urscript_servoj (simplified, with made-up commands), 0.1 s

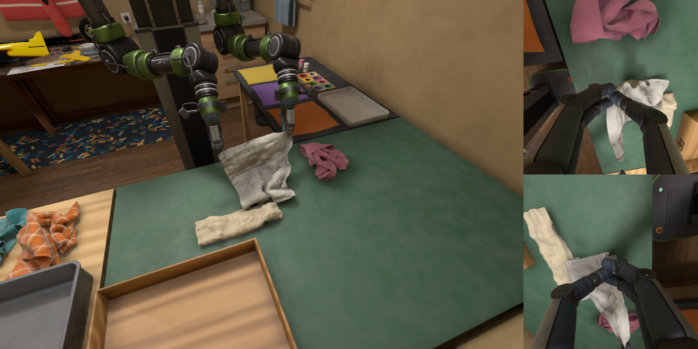R joints -42 6 95 -33 -71 -130, 483 57 161, 8 0 -100, -99 9 -8, 0, tips 0 -7 141, 12 -4 144, -12 -4 143. L joints 15 -8 111 20 -63 149, 487 293 161, 8 0 -100, 97 -22 8, 0, tips 0 7 144, 12 -2 146, -12 -3 146. Torso joints 752. Base. Camera 1090 9 600, -68 21 -70, 33 94 -4
right: servoj([-0.7366, 0.1131, 1.6605, -0.5782, -1.2389, -2.2677])
right: rq_move(255)
right: set_thumb([0.000, -0.007, 0.141])
right: set_index([0.012, -0.004, 0.144])
right: set_middle([-0.012, -0.004, 0.143])
left: servoj([0.2642, -0.1319, 1.9323, 0.3556, -1.1058, 2.6055])
left: rq_move(255)
left: set_thumb([0.000, 0.007, 0.144])
left: set_index([0.012, -0.002, 0.146])
left: set_middle([-0.012, -0.003, 0.146])
set_torso([0.752])
set_base([0.000, 0.000, 0.0000])

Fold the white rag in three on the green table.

right: servoj([-0.7625, 0.0817, 1.6619, -0.5586, -1.2612, -2.2429])
right: set_thumb([0.000, 0.010, 0.132])
right: set_index([0.012, -0.018, 0.135])
right: set_middle([-0.012, -0.016, 0.135])
left: servoj([0.2808, -0.1785, 1.9369, 0.3576, -1.1133, 2.5862])
left: set_thumb([0.000, -0.018, 0.129])
left: set_index([0.012, 0.016, 0.135])
left: set_middle([-0.012, 0.018, 0.134])
set_base([0.000, 0.000, 0.0001])
